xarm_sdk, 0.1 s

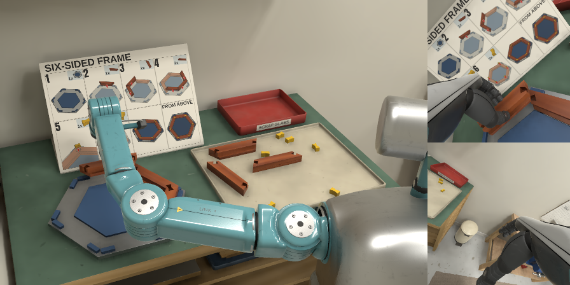R 371 -333 300, 0 0 -100, 100 0 0, 96, tips 15 -12 123, 21 106 124, 4 106 125. L 498 664 67, -6 -3 -100, -93 -36 7, 23, tips 16 -28 124, 21 -66 125, 5 -67 125. Base. Camera -648 448 891, 83 -4 -56, -3 -100 3
right.set_servo_cartesian([370.8, -332.9, 299.8, 180.0, 0.0, 90.1])
right.set_gripper_position(850)
right.move_thumb(15.0, -12.0, 123.1)
right.move_index(21.2, 105.6, 124.3)
right.move_middle(4.0, 106.3, 125.3)
left.set_servo_cartesian([497.8, 664.3, 66.8, 176.1, -0.4, -69.1])
left.set_gripper_position(205)
left.move_thumb(15.6, -28.2, 124.3)
left.move_index(20.5, -66.2, 125.2)
left.move_middle(4.6, -66.6, 125.3)
base.move(0.0, 0.0, 0.0)

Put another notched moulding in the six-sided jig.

left.set_servo_cartesian([496.8, 673.4, 63.8, 176.3, -0.1, -69.1])
left.set_gripper_position(73)
left.move_thumb(17.3, -52.2, 115.6)
left.move_index(20.0, -49.8, 120.1)
left.move_middle(4.1, -58.1, 122.5)
base.move(-0.2, 0.1, 0.0)
